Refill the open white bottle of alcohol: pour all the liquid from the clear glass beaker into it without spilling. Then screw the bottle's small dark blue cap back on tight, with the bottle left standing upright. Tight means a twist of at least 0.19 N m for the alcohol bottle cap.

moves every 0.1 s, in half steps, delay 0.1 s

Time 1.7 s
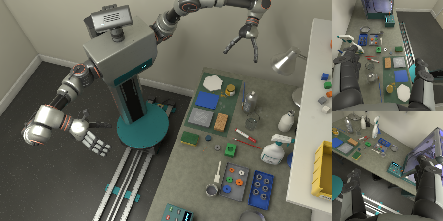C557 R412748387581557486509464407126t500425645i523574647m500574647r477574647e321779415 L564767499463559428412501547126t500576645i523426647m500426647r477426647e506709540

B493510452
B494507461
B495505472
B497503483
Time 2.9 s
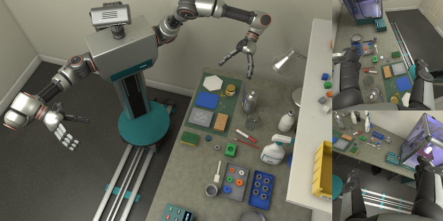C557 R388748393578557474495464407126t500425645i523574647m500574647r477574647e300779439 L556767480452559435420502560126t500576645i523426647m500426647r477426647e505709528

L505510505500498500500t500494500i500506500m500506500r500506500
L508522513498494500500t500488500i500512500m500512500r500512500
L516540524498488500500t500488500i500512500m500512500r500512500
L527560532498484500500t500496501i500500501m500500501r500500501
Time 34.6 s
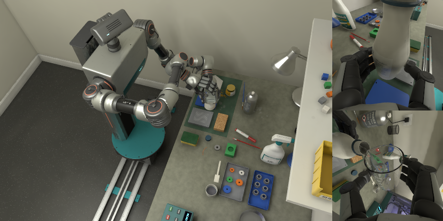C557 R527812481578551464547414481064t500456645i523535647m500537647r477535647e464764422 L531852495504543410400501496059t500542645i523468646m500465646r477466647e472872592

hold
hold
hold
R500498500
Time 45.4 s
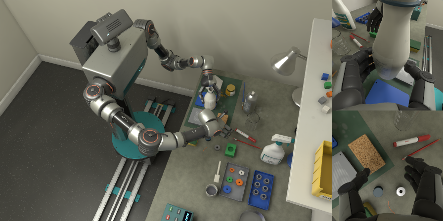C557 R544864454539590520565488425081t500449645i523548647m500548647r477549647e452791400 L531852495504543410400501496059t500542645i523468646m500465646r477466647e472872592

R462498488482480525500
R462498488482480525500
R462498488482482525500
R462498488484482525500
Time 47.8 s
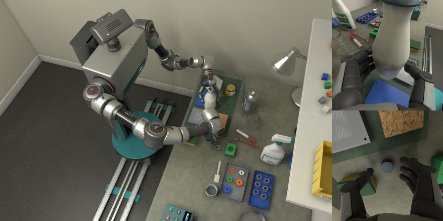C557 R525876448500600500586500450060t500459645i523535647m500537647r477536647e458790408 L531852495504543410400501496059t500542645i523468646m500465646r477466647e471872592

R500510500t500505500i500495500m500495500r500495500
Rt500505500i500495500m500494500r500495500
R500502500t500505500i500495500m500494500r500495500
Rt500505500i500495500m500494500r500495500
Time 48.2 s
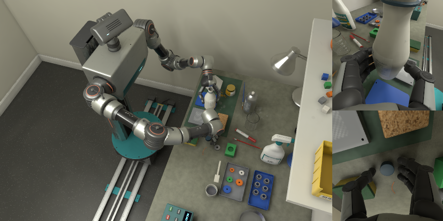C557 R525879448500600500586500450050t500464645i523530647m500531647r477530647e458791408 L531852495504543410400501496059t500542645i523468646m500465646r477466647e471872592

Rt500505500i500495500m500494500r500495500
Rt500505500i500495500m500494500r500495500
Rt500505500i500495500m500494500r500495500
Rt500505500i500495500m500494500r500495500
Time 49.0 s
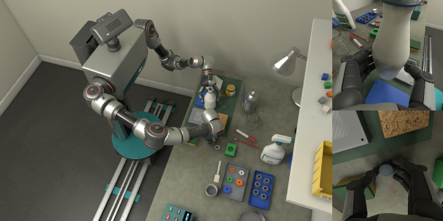C557 R525879448500600500586500450030t500472645i523518647m500520648r477519647e458791408 L531852495504543410400501496059t500542645i523468646m500465646r477466647e471872592

Ri500495500r500494500
Ri500495500r500494500
Ri500495500r500494500
Rt500499501i500495500r500494500
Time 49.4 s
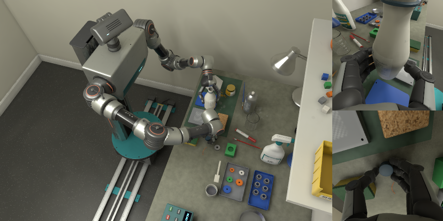C557 R525879448500600500586500450031t500471644i523513647m500520647r477513647e458791408 L531852495504543410400501496059t500542645i523468646m500465646r477466647e471872592

Ri500495500r500494500
Ri500494500r500495500
Rt500504499i500498499m500498499r500498499
Rt500512496i500496497m500494498r500496497
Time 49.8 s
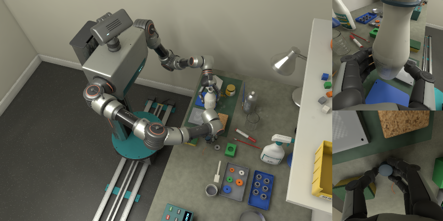C557 R525879448500600500586500450032t500470645i523508647m500520647r477506647e458791408 L531852495504543410400501496059t500542645i523468646m500465646r477466647e471872592

Rt500515496i500495497m500493498r500495497
Rt500511497r500497498
R498498500t500511497m500492498r500498499
R498488500t500510497i500494497
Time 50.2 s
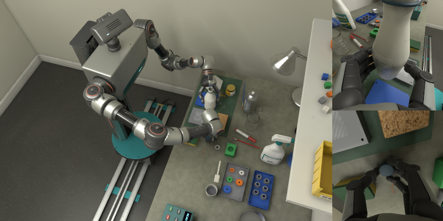C557 R525879448500600500586500450028t500474644i523507646m500520646r477502644e458791408 L531852495504543410400501496059t500542645i523468646m500465646r477466647e471872592

R500474502t500511497i500492497m500490497r500498500
R501450506500494498500
R502428512499488496500
R504412524499480494500
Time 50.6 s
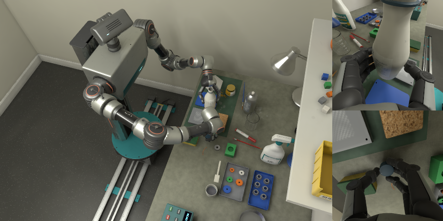C557 R525873448500600500587500451028t500474644i523507646m500520647r477500644e458788407 L531852495504543410400501496059t500542645i523468646m500465646r477466647e471872592

R505406534499474492500
R507404541498470490500
R507404545498470490500
R506404550498470490500
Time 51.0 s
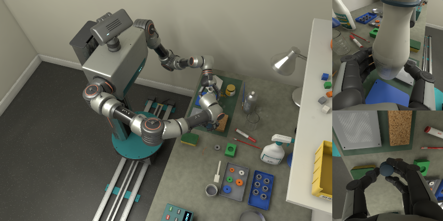C557 R526853455507600499595493468028t500474644i523507646m500520647r477500644e457777407 L531852495504543410400501496059t500542645i523468646m500465646r477466647e471872592

R506406552499470492500e506444523
R508408551497472492500
R508410553498472490500
R509412557498470490500
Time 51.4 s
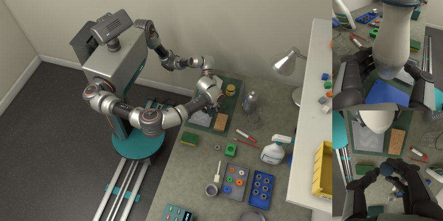C557 R528832466514599500599486490028t500474644i523507646m500520647r477500644e458765412 L531852495504543410400501496059t500542645i523468646m500465646r477466647e471872592

R507418556499472492500
R503438558499480494500
R500462555499488496500
R498482541
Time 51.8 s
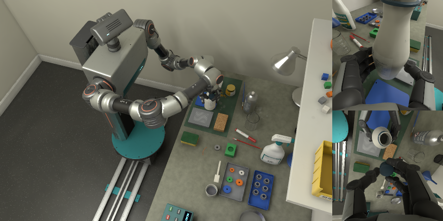C557 R530814479520598502597480510028t500474644i523507646m500520647r477500644e460757418 L531852495504543410400501496059t500542645i523468646m500465646r477466647e471872592

R498492525i500493497m500489496
R498498510
hold
hold
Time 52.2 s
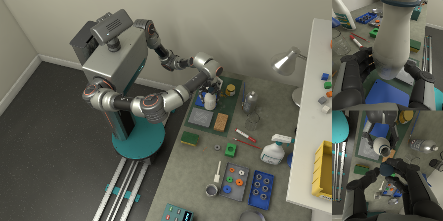C557 R529812485521598502597479512027t500474644i523507646m500520646r477500644e462755422 L531852495504543410400501496059t500542645i523468646m500465646r477466647e471872592

hold
R499502504500500498500
R499502508
R496504515501500494500
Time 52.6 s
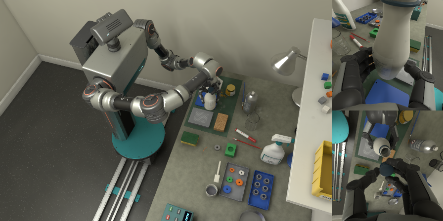C557 R529812486521598503597479512027t500474644i523507646m500520646r477500644e462755422 L531852495504543410400501496059t500542645i523468646m500465646r477466647e471872592

R495506521501498492500
R496506523501498492500
R496508525501500492500
R495512521499500494500
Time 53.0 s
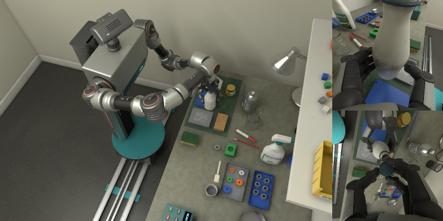C557 R529813490526596503596474513027t500474644i523507646m500520646r477500644e462755423 L531852495504543410400501496059t500542645i523468646m500465646r477466647e471872592

R497516517499500494500
R498514510
R499512504
R500512500
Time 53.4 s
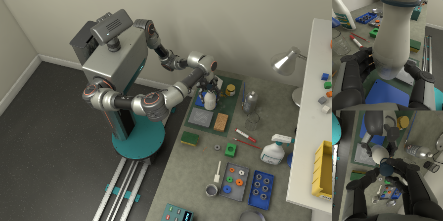C557 R528816494530595502594470513027t500474644i523507646m500520646r477500644e463755424 L531852495504543410400501496059t500542645i523468646m500465646r477466647e471872592

R500510500
R502506500
R506502501
R506500501
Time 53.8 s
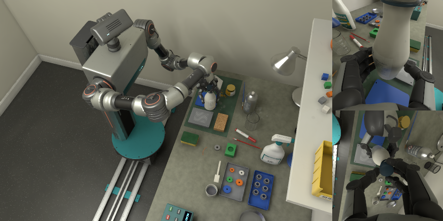C557 R528818494530595503594470513027t500474644i523507646m500520646r477500644e463756424 L531852495504543410400501496059t500542645i523468646m500465646r477466647e471872592

R506500501500500502500
R506502501499500508500
R506504501498500514500
R504504501497500517500
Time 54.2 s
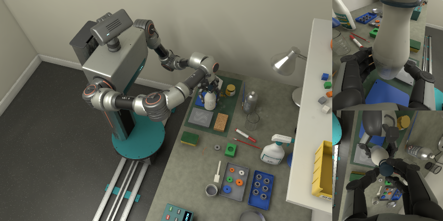C557 R530818494527596503595473513027t500474644i523507646m500520646r477500644e464757426 L531852495504543410400501495059t500542645i523468646m500465646r477466647e471872592

R502504502497500519500
R502504502497500519500 L500498500500500500500
R502506502497500519500
R502508500498500514500
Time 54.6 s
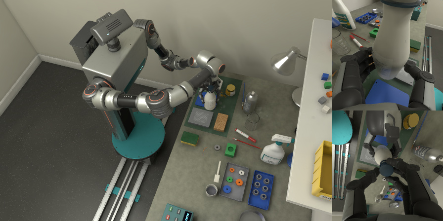C557 R530819494514599500598487514027t500474644i523507646m500520646r477500644e467760432 L531852495504543410400500495059t500542645i523468646m500465646r477466647e471872592

R500508500500500510500
hold
R498504500
R498502500498500500500t500510498i500495498m500488496
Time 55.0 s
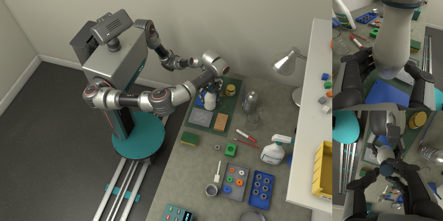C557 R530821494505600500599495514027t500474644i523506646m500520646r477500644e469762435 L531852495504543410400501496059t500542645i523468646m500465646r477466647e471872592

R500502500i500494498m500487496
Rt500513496i500493497m500486495r500498499
Rt500515496i500492497m500485495
R498502500500502500500t500516495r500497499
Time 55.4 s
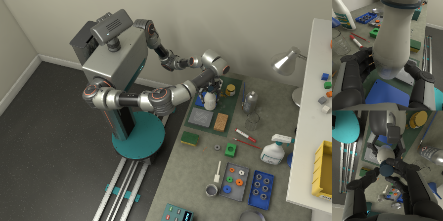C557 R530821494505600499599495514027t500474644i523506646m500520646r477499644e469762435 L531852495504543410400501495059t500542645i523468646m500465646r477466647e471872592

R500502500500516500500t500516495i500491497m500484495r500497499
R500502500500532500500i500491496
R500502498500552500500e497486505
R500502498500568500500
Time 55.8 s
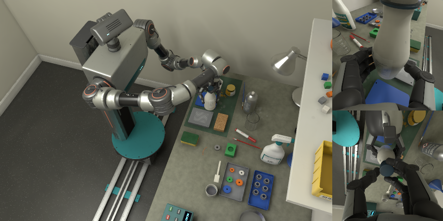C557 R530821494505600498600495502027t500475644i523505646m500520646r477496643e469761436 L531852495504543410400501496059t500542645i523468646m500465646r477466647e471872592

R500502498500584500500
R500502498502596500500
R500504498500602500500
R498504498500602500500
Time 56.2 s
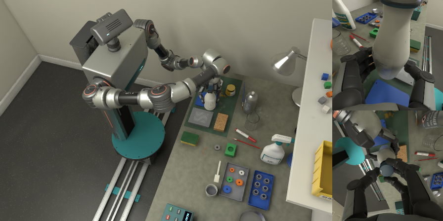C557 R530821493503600497583496444027t500475644i523505646m500520646r477496643e469759437 L531852495504543410400500496059t500542645i523468646m500465647r477467647e472872592

R498502498500602500500
R498502498500602500500
R498504500500602500500e500488510
R498504500500602500500
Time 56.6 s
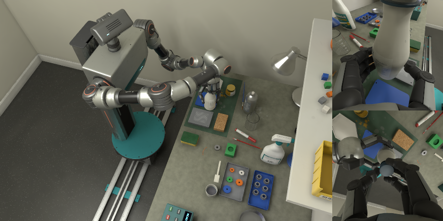C557 R530821493499600496520496402027t500475644i523505646m500520646r477496643e469757439 L531852495504543410400500496059t500542645i523468646m500465647r477467647e472872592

R498502500500602500500
R498502498500602500500
R500504498500602500500i500493497m500483494
R498504500500602500500
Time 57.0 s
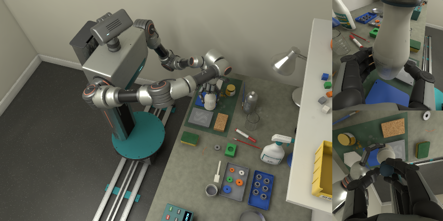C557 R529821493497600497446496416027t500475644i523505646m500520646r477496643e469755440 L531852495504543410400500496059t500542645i523468646m500465646r477467647e472872592

R498502500500602500500e494486501
R498502500502602500500
R498504502502602500500
R498504500500602502500
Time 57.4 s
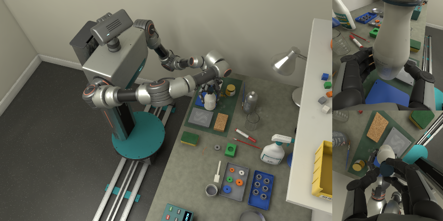C557 R529821494496600501403497477027t500475644i523505646m500519646r477496643e468753440 L531852495504543410400501496059t500542645i523468646m500465646r477467647e472872592

R500504500500602502500 L500498502
R500502502500600500500e492478503
R498502502502600500500
R498504502502600502500
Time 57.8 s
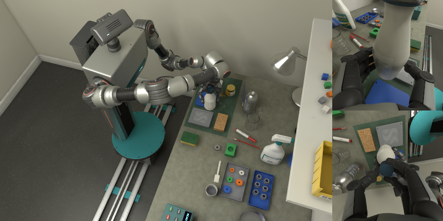C557 R530821494498600503414496551027t500475644i523505646m500519646r477496643e466749441 L531852495504543410400501496059t500542645i523468646m500466647r477467647e472872592

R500504500502596502500
R500502500500590500500
R500502500500580500500
R498502502502572500500e496492503
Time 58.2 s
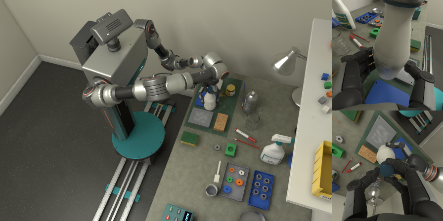C557 R530822494501600505470496595027t500475644i523504646m500520646r477496643e465744442 L531852495504543410400501496059t500542645i523469646m500466647r477467647e471872592

R498502500502564500500t500516495i500497499m500482493
R500502500500558500500
R500502500500550502500
R500502500500544502500
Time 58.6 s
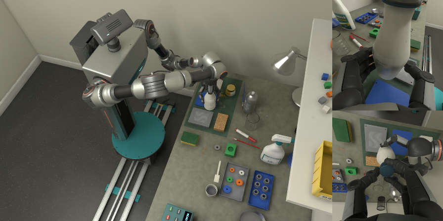C557 R530822494503600504518495598027t500475644i523502645m500520646r477496643e463742443 L531852495504543410400501496059t500542645i523469646m500466647r477467647e472872592

R500502500500538500500i500499500r500498499
R500500500500530500500i500501500m500480492r500499499
R500500500502518500500t500516495i500501501m500478492r500498499
hold
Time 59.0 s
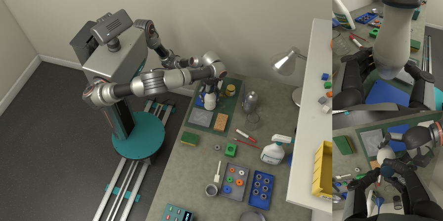C557 R530822494504600503544496590027t500476644i523500644m500521646r477497643e463740445 L531852495503543410400501496059t500542645i523469646m500466647r477467647e472872593

hold
Rt500512497i500502501m500484495
Rt500504499i500501500m500494498r500499499
Rt500499500m500501500r500501500
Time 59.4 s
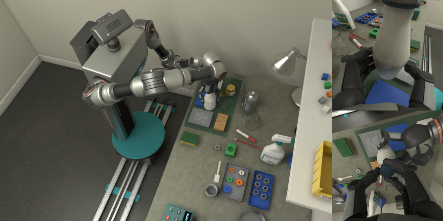C557 R530822494504600504546495589027t500476644i523500645m500521647r477497643e463740445 L531852495503543410400500496059t500542645i523469646m500466647r477467647e472872593

Rt500499500i500502500m500501500r500502500
Rt500498500i500503500m500501500r500502500
Rt500497500i500504500m500502500r500503500
Rt500494500i500510501m500505500r500509501
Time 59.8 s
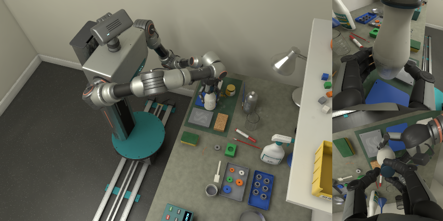C557 R530822494504600504547495588031t500475645i523500644m500524647r477499643e463740445 L531852495504543410400500496059t500542645i523469646m500466647r477467647e472872592

Rt500488500i500522502m500511499r500519502
Rt500488500i500532502m500515499r500537502
Rt500492500i500532501m500513498r500537501
Rt500497500i500529500m500506499
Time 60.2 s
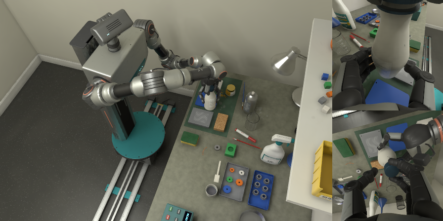C557 R530822494504600504547495588051t500466645i523516645m500535647r477514644e463740445 L531852495504543410400500496059t500542645i523468646m500465647r477467647e472872592

Rt500501500i500508500m500497500r500506500
Rt500503500i500498501m500493501r500496501
Ri500495502m500492501r500493502
Rt500503500i500495501
